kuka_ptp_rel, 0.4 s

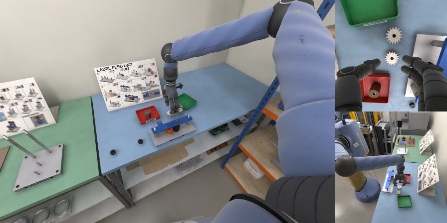R joints 110 39 -122 105 -67 9 -34, 754 -255 74, -1 0 -100, -99 -13 1, 55, tips 0 -39 176, 15 38 178, -15 38 178. Torso joints 704. Base. Camera 135 -32 673, 68 -22 -70, -32 -95 0

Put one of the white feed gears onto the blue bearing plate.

PTP_REL {A1 -2.42, A2 -0.27, A3 -0.28, A4 -0.66, A5 1.33, A6 -1.92, A7 -0.20}
